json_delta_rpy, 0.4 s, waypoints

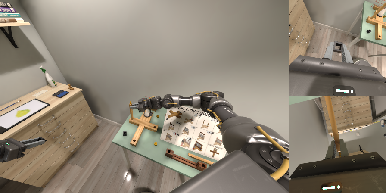R 665 -154 981, 58 70 -42, -77 64 1, 15. L 564 378 1027, 54 -48 -70, -66 -75 0, 26. Base. Head -23 39. Camera 129 -33 1522, 71 -30 -63, -39 -92 0

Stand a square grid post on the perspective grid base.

{"right": {"position": {"x": 0.4, "y": 0.5, "z": -21.6}, "rotation": {"roll": 0.0, "pitch": 0.0, "yaw": -0.1}, "grip": 0.00}, "left": {"position": {"x": 0.0, "y": 0.1, "z": 0.0}, "grip": 0.01}}
